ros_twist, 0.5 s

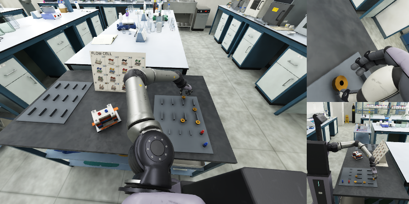R -134 -653 55, 0 0 -100, -97 -26 0, 35, tips 13 16 104, 20 63 105, 5 63 105, -8 34 55. Base. Head -86 49. Camera 55 -81 605, 5 -66 -75, -100 -7 0

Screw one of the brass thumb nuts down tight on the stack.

twist: {linear: {x: -0.001, y: 0.000, z: -0.045}, angular: {x: 0.00, y: 0.00, z: 0.00}}
gripper: {position: 0.035}
thumb: {thumb_x: 0.000, thumb_y: 0.000, thumb_z: 0.000}
index: {index_x: 0.000, index_y: 0.000, index_z: 0.000}
middle: {middle_x: 0.000, middle_y: 0.000, middle_z: 0.000}
ring: {ring_x: 0.000, ring_y: 0.000, ring_z: 0.000}
cmd_vel: {linear: {x: 0.000, y: 0.000}, angular: {z: 0.000}}
head: {pan: 0.00, tilt: 0.00}
